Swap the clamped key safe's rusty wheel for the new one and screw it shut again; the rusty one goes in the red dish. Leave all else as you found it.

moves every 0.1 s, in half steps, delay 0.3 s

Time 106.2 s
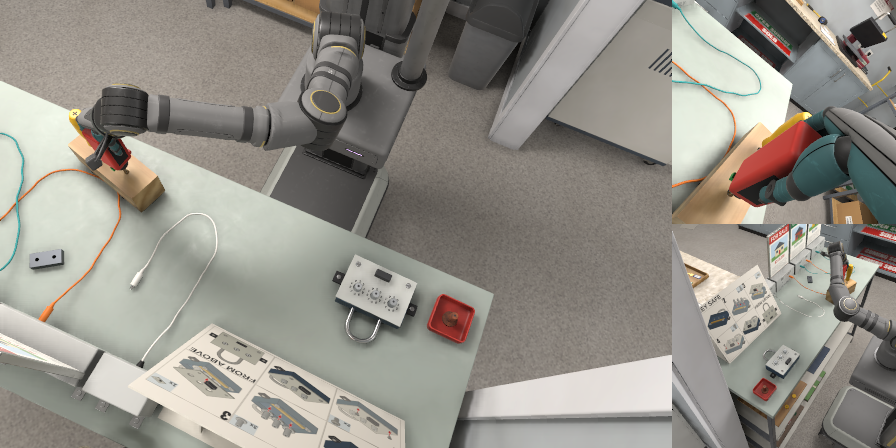C567 R412703367496600498420498559037t507516607i518564607m503565608e508682374

Rt506488499i500512500m500513500
Rt511476497i500516499m500515500
Rt511473496i499516499m500516501
R500502500t505480496i500512498m500508499
Rt498496498i500502499m500500498
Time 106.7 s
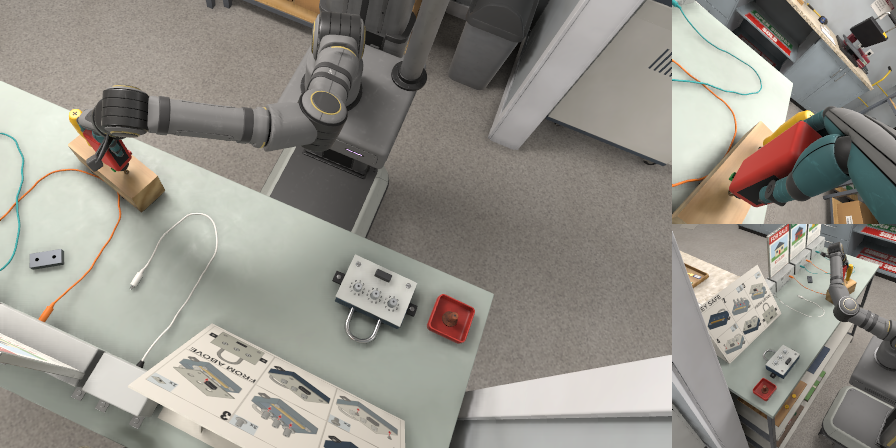C567 R412704367496600498420498559039t508514606i518565607m503567608e508682374

Rt495505500i500501499m500498498
Rt496508501i500499499m500498498
Rt498507501i500498500
hold
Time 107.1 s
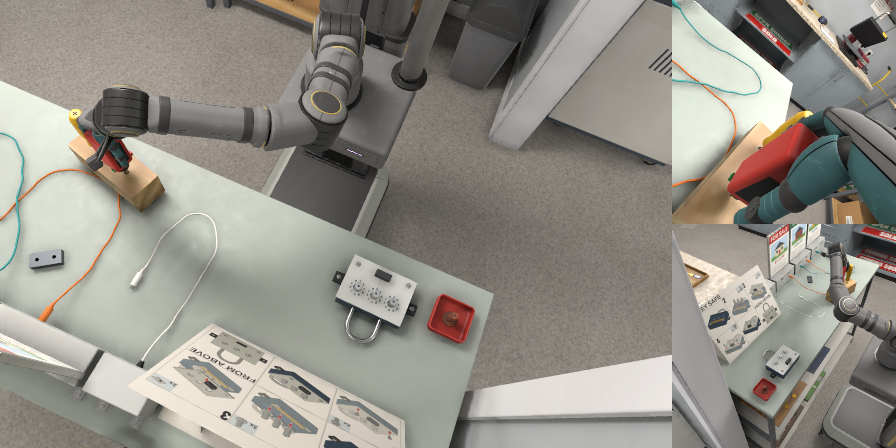C567 R412704367496600498420498559080t517490603i518582606m503581607e508682374

Rt500503501i500498500
hold
hold
R498478500e491496502
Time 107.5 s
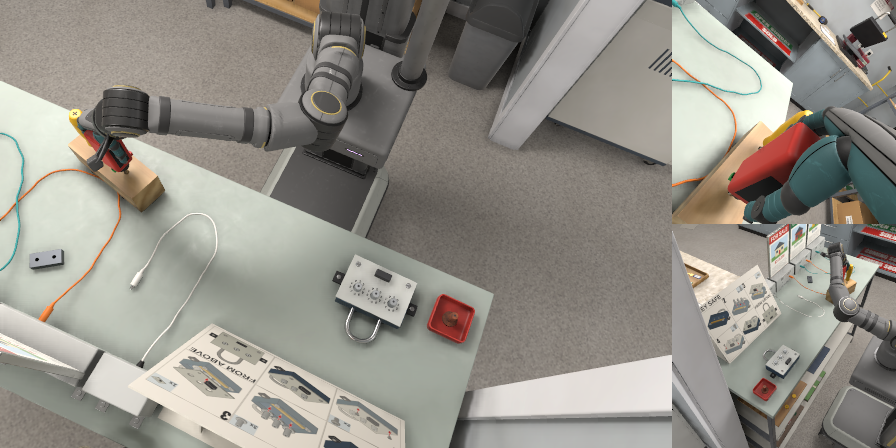C567 R412704367496600498420498559069t513498604i518579606m503579605e508682374

R498452500e484484507
R498418500e474466515
R501396504e473452523
R511390529497500505500e494452519
R522400553494500511500
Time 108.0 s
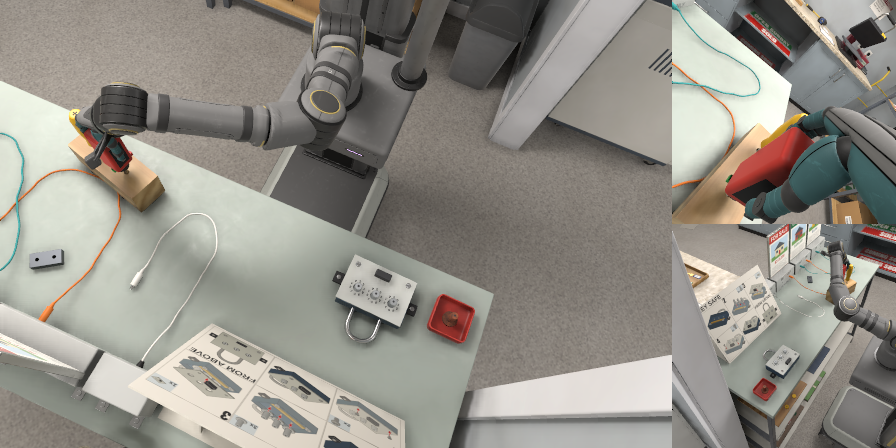C567 R412700367496600498420498559067t513500605i518578605m503579605e507681375

R536432583491500516500
R544462597490500520500
R539484589492500519500e577502493
R529494569495502515500e554508495
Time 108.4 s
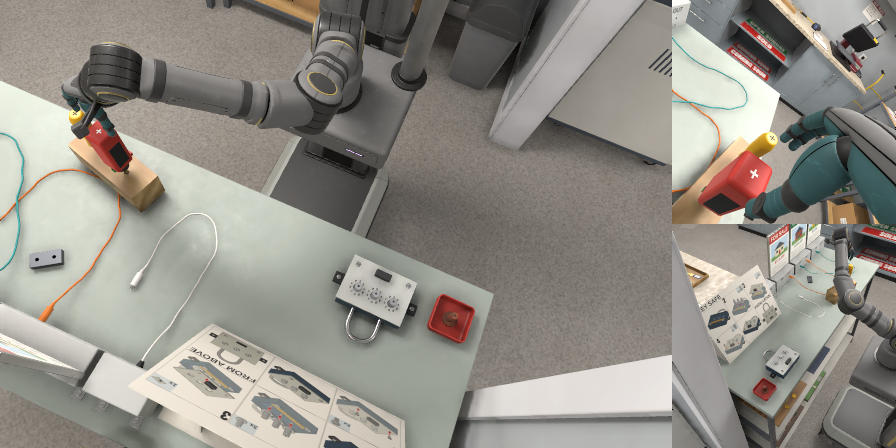C567 R413683371494600496420497559067t513500605i518578605m503579605e506673378

R514498540e527508495
R507500518e511504498
hold
hold
